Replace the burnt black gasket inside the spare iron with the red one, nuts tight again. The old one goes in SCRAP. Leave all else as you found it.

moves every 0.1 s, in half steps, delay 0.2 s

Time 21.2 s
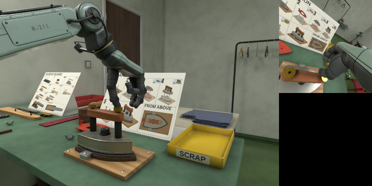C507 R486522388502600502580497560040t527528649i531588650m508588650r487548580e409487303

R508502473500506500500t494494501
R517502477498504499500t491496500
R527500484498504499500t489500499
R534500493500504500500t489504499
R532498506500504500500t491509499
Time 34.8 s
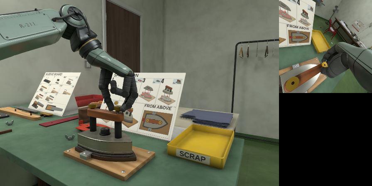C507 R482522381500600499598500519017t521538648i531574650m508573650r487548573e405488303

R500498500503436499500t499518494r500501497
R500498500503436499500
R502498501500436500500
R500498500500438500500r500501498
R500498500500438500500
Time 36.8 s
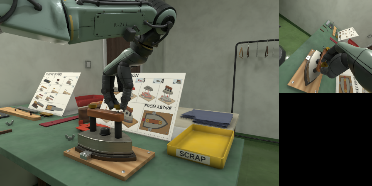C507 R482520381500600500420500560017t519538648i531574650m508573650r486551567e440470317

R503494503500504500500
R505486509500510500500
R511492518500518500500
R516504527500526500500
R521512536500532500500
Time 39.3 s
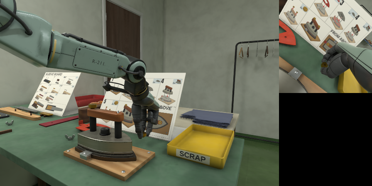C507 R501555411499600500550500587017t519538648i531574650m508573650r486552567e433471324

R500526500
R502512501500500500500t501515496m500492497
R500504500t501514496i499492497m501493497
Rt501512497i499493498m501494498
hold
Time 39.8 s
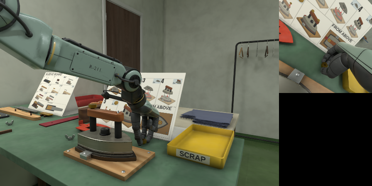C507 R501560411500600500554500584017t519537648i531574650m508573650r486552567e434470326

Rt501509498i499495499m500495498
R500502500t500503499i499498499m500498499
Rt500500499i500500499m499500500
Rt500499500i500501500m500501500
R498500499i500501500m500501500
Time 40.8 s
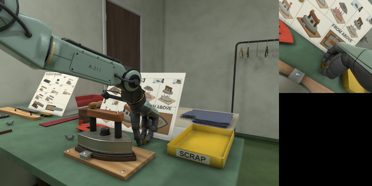C507 R501558411500600500554500584027t518533648i531579650m508579650r487552568e433471325

R499436497506510496500i500506500r500498508
R495430498507512494500r500500505
R493422497509514495500r500500504
R487418494511514496500
R477414492511514494500
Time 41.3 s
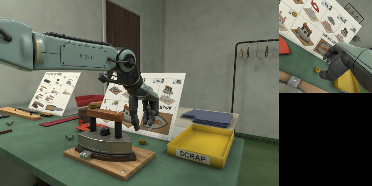C507 R500540410504600507562492578045t519524648i531588650m508589650r487549579e424478317

R468416488511516494500
R457428483511516496500
R447442482509514495500
R436460477509514495500
R426476475508514497500
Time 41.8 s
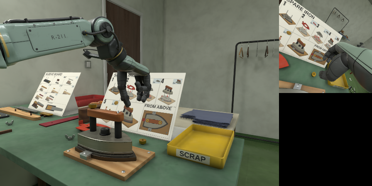C507 R491518407511598517571480567046t519524648i531588650m508589650r487548580e412485308

R426490475499518502500
R431498477491524509500
R438502483486526516500
R439506483484526517500
R444506483484524515500
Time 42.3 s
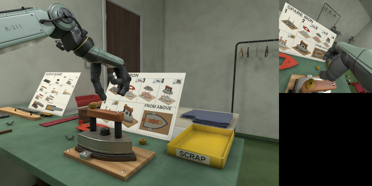C507 R471515400510599513584485552046t519524648i531588650m508589650r487548580e401489301

R450510484485520513500
R466512489488516512500
R480518495491510509500
R491526500496504505500
R497530501
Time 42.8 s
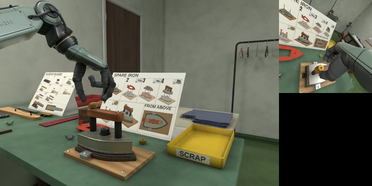C507 R460518395501600501593499537046t519524648i531588650m508589650r487548580e400488305

R500520500
hold
hold
R500502500t500502500i500499500m500497499
R500504500t500505500i500495500m500494499
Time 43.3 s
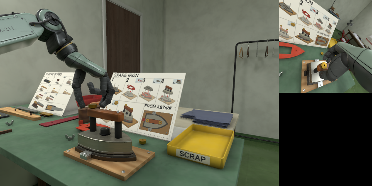C507 R459522395500600500593500537046t519524648i531588650m508589650r487548580e400489304

Rm500495500
Rt500504500i500495500m500496500
R499500497t500503500i500495500m500496500
Rt500503500m500495500
Rt500504500i500495500m500496500
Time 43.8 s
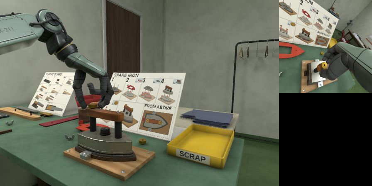C507 R459523395500600500593500537033t520529649i531582650m508582650r487548580e399489304

Rt500504500i500495500m500496500
Rt500504500i500495500m500495500
Rt500504500i500495500
Rt500504500i500501500m500496500
Rt500499500i500501500m500495500
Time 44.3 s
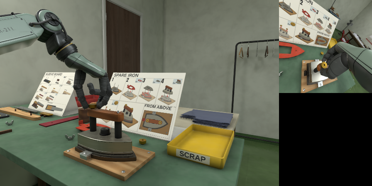C507 R459523395500600500593500537022t520534649i531576650m508575650r487548580e399489304

hold
Rt500506499i500495499m500499499
Rt501518495i499490497m500494496r500500497
Rt503527491i498486495m499489494r500500496
Rt503528490i498485495m499487494
Rr500500497
Rr500500497
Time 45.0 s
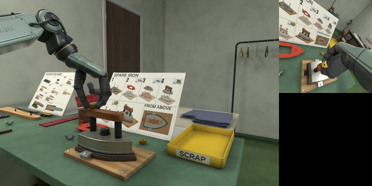C507 R459523395500600500593500537017t519538648i531575650m508572649r487548576e399489303

Ri497485495m500489495r500500497
R499500502498496499500r500501497
R499500502498472499500r500501497
R499500502500448500500
R501500503502438501500r500501497
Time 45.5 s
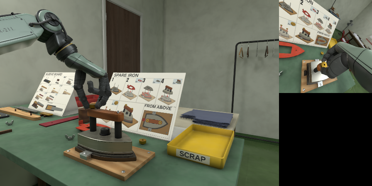C507 R459523395500600500591500541016t519538648i531575650m508571649r487549572e399489302

R501500503502436501500
R499500502500436500500t498524492i497486495m500493497r500501498
R498500504500436500500t495526490i497484494m500493497r500501498
R498500505502436501500t492525490i497483494m500494497
R498498505502434501500t490525490i498482494m501496498r500501499
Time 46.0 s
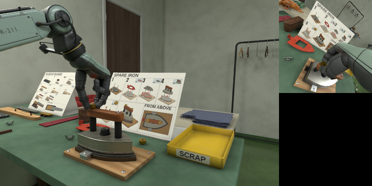C507 R460523395500600499553500585013t528539648i531576650m507567648r487551568e402489299

R496498505500434500500
R497498503500444500500
R499500502499470502500i497485495m500490496
hold
hold
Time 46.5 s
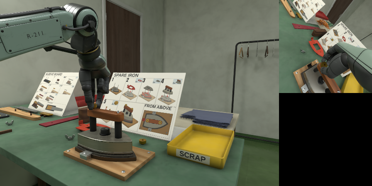C507 R459523395501600500500500600015t519538648i532574650m508572649r487552567e409487303

R499500502500468500500t500522492i497489496m500490496
R499500502500436500500t500509498i499495499m500496499
R499500502499426502500t501500500i500501500m501500500
R499500502499428502500t500499500m500501500
R498500499499440502500i500501500
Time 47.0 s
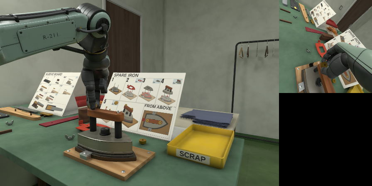C507 R459523395501600501468500595016t519537648i532574650m507572649r487552567e417484309

R498502499497460501500t498500500i500501500m500501500
R500502500497500501500t498499500i500502500m500502500
R498502499500550500500t498495500i500506500m500508500r500499502
R499502497500576500500t500491500i499509500m500511500r500497507
R497502497500580500500t501486500i499510500m501512500r500497508
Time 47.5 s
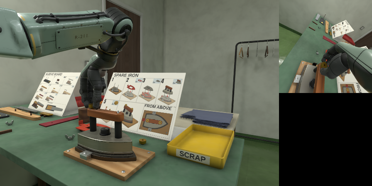C507 R460523396500600500443500582022t518534648i532577650m507575649r487552567e420482312

R498500499500578500500t501489500r500498508
R499500502501574498500t501497500r500500506
R500500500501570498500r500500504
R498500499503566499500t501503500
R504498506503554499500r500500501
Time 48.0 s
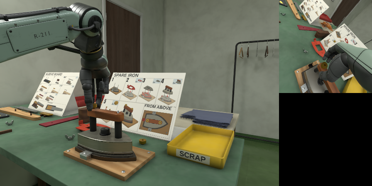C507 R459523396500600499512501599047t519522648i531588650m508588649r487548578e406488301

R515494520503532497500t500501500
R521494527504512495500
R512498517
hold
Rt500508500
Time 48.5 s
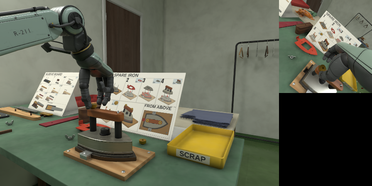C507 R462522399501600502544498590050t519519649i531588650m508588649r487548579e404489301

Rt500509500
R507500503t500510499
R519500506502504501500t500511499
R525500512502506501500
R524498520501506498500t501514499
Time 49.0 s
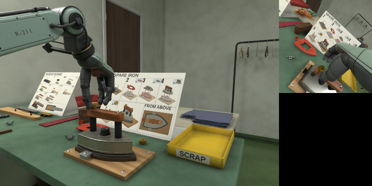C507 R463522399501600502544498590050t519518649i531588650m508588649r487548579e405488302

R516498527501504498500t503514499
R501500531500504500500t506512498
R488498527500506500500t506507499
R479500517500506500500t506502500
R477500507501506498500t501495501
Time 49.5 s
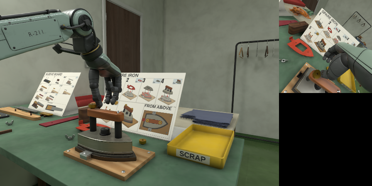C507 R467522405501600502548498587036t519532647i531588650m508588649r487548579e408487307

R477500496501506498500t500493501
R479500488502504501500t498492501
R483502479499504502500t498490501
R493502473499506502500t497487502
R504502467500506500500t495485502
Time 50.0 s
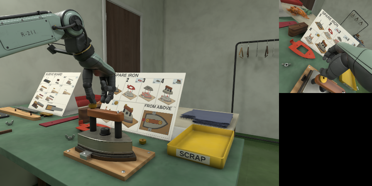C507 R461522405502600503553497585035t523534647i531588650m508588649r487548579e404488304

R515504467498504499500t492485501
R527502475498504499500t489488500
R534500489500504500500t489496499
R531500503500504500500t492502499
R524502515500504500500t497504500
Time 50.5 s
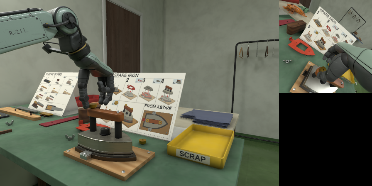C507 R463522399502600502557497582054t519515649i531588650m508588649r487548579e404489301

R514500522500504500500t500505500
R503498523500506500500t503506500
R491498524t505508500
R483498523501504498500t509508501
R475500515500506500500t513507501
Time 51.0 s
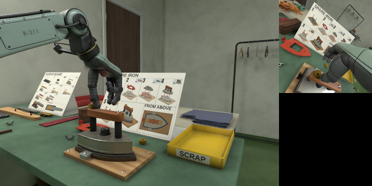C507 R468522403501600502561498579050t509518648i531588650m508588649r487548579e406487306

R466502507500508500500t515503501
R466502493500508500500t516497502
R472504479500506500500t511492502
R487504470500506500500t505490502
R503502469499506502500t500490501
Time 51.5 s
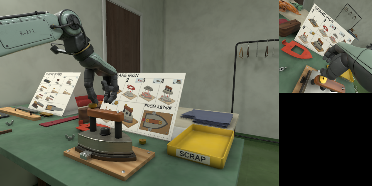C507 R462522405502600502565497576036t524533648i531588650m508588649r487548579e403488305

R514500474499506502500t497493500
R522502481t493495500
R526502490498504499500
R529500498500506500500t490504500
R529500509501504498500t489509499
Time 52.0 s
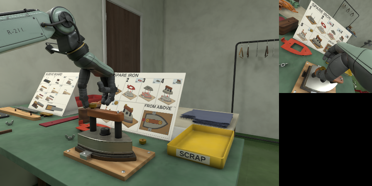C507 R464522399501600502568498573053t529515649i531588650m508588649r487548579e403489302

R523498522501504498500t491514499
R511498529500506500500t497516498
R497498530500506500500t503515499
R486498526501504498500t507511499
R475500517501504498500t508505500
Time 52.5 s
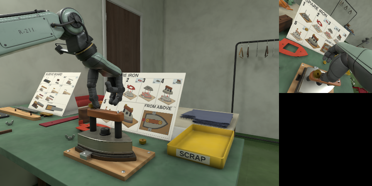C507 R469522402502600501572498569045t511523648i531588650m508588649r487548579e406487307

R470502504500506500500t508500501
R472502494500506500500t507495502
R477502483500506500500t505491502
R486504474500506500500t503487502
R497504468499504502500t499485502
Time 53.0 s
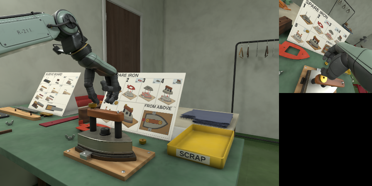C507 R463522404503600502575497566032t522537647i531588650m508588649r487548579e403488306

R508504468499504502500t494483502
R520504472498506499500t490485502
R529502480498506499500t488492501
R531500494500504500500t488501500
R527500508500504500500t491506499
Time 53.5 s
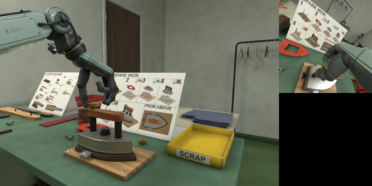C507 R464522398502600502579497562054t525514650i531588650m508588649r487548579e402489302

R520498518500504500500t495510499
R511498525501504498500t500510499
R499498526501504498500t504510499
R488498525500506500500t508509500
R477500521500506500500t511506501
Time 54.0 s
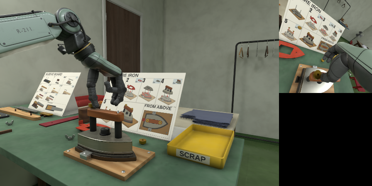C507 R470522400502600501581497558049t509520648i531588650m508588649r487548579e405487307

R468502512500506500500t512501501
R468504498500506500500t512495502
R472504485500506500500t508490502
R481504474500506500500t504488502
R494502469500504500500t499487502
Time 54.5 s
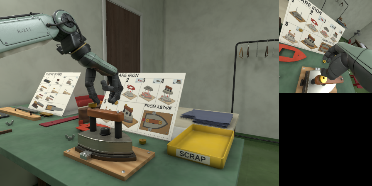C507 R464521404503600502584497554034t523534647i531588650m508588649r487548579e403487307

R508504468499504502500t495489501
R517504473499506502500t492492500
R524502480498506499500t490498500
R530500492498504499500t490504499
R529498504500504500500t491508499
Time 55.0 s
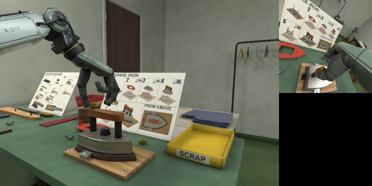C507 R464522397502600502587497550054t526515649i531588650m508588649r487548579e401488303

R524498515500504500500t495512499
R515498525501504498500t500513499
R503500528501506498500t504512500
R490498526500506500500t507510500
R479500521500506500500t510504501
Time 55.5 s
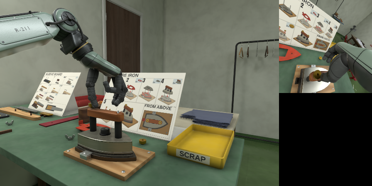C507 R471522399503600501589497546046t510523648i531588650m508588649r487548579e404487308

R472502514500506500500t510499501
R469502501500504500500t509494502
R473504488500506500500t506490502
R471504478500506500500t502487502
R463504474500504500500t498486502
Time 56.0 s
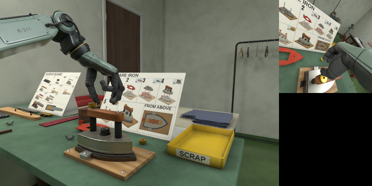C507 R466521403503600501591497542033t524535647i531588650m508588649r487548579e403487309

R465502475499504502500t495487501
R484500477498506504500t495495500
R499502482498504505500t496501499
R504502491t497504499
Rt499503500
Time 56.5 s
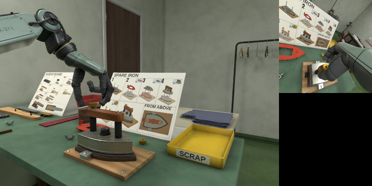C507 R459522396501600501593499537048t521520649i531588650m508588649r487548579e399489304

hold
R498500499
hold
hold
R500498500500532500500t500501500i500499500
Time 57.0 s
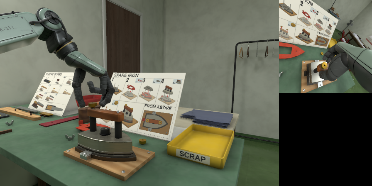C507 R459522395500600500593500537045t520524649i531588650m508588649r487548579e400489304

R500498500500564500500t500505500i500495500m500496500
R499498502498574499500
R499500502498580499500t500505500i500495500m500496500
R499502502500582500500t500505500i500495500m500496500
R502500501498556499500t500505500i500495500m500496500
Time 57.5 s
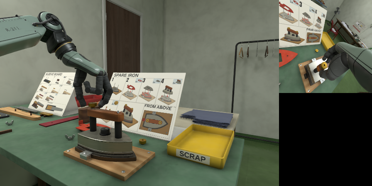C507 R459522396500600501600500492037t520528649i531583650m508585649r487548579e401484317

R500498500497522501500t500505500i500495500m500496500
Rt500505500i500495500m500496500
Rt500505500i500495500m500496500
R501500498t500505500i500495500m500496500
Rt499500499i499500499m500496500
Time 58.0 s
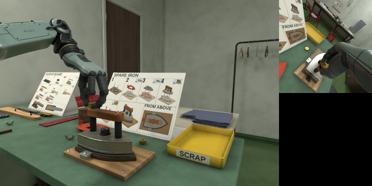C507 R459522396500600500591500459024t520535649i531576650m508579650r487548579e403481324

Ri499500499m500496500
R500500500500498500500m500495500
R500500500500470500500t500508498i500496499m500499499
R500500500500436500500t501515497i499493499m500497498r500500497
R498500499500422500500r500500496
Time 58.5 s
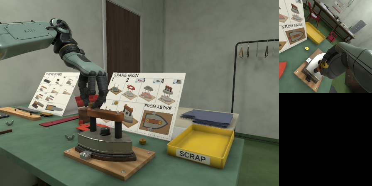C507 R459522396500600500593500463022t519534648i531576650m508574650r487548579e403482321

R500500500503422499500t501514497i499493498m499496498
R503500499503424499500t501515496i499490497m499494497r500500497
R501500498500428500500t501517495i498489497m500493497r500500497
R500500500500432500500t501519494m500493497r500500497
R502500501502434501500r500501497
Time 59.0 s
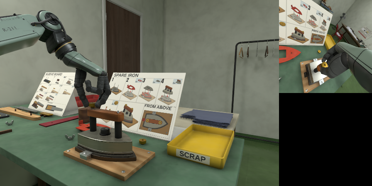C507 R459522395500600499594500534018t520537648i531575650m508574649r487549575e400489304

R503498499502436501500r500501497
R502500501502438501500t501518495r500501497
R502500501502438501500
R502498501502438501500r500501498
R502500501502436501500
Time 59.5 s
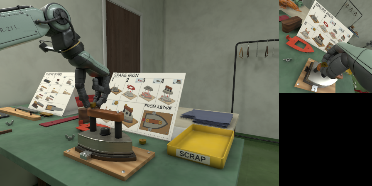C507 R459522395500600499556500583017t520538649i531574650m508573649r487550570e402489299

R502500501500434500500
R502500501499434502500t500518494i498489496r500501499
R502500501499430502500
R500500500499426502500
R499498502499424502500
